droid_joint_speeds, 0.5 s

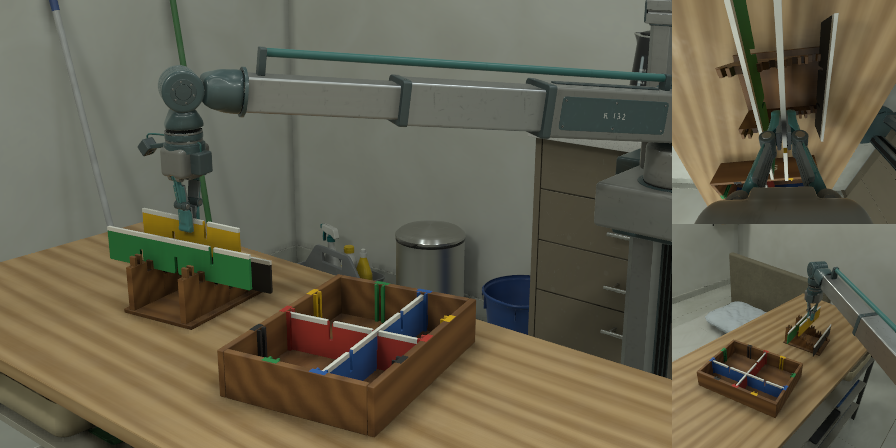R joints 32 97 247 247 0 -97 -129, 856 -499 967, 0 0 -100, -99 -13 0, 4. Torso joints 591. Base. Camera 1861 796 1470, -69 -66 -30, -68 73 -2

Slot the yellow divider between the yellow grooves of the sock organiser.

[-0.05, 0.17, -0.005, -0.005, -0.02, -0.17, 1.10, 1.00, 0.000, 0.000, 0.000, 0.000]
